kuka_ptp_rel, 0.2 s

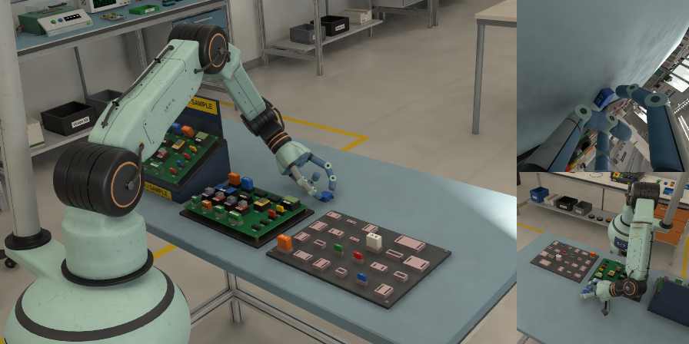R joints -17 56 79 -54 70 142, 544 -22 6, -1 -77 -64, -1 -64 77, 43, tips 0 28 103, 26 15 146, -26 15 146. Torso joints 286. Base. Camera -528 -937 740, 62 66 -43, 69 -72 -9

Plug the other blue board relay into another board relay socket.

PTP_REL {A1 0.01, A2 0.57, A3 -0.21, A4 -0.11, A5 -0.22, A6 0.31}
GRIP(42.8)
SET_thumb({thumb_x 0.0, thumb_y 0.0, thumb_z -1.0})
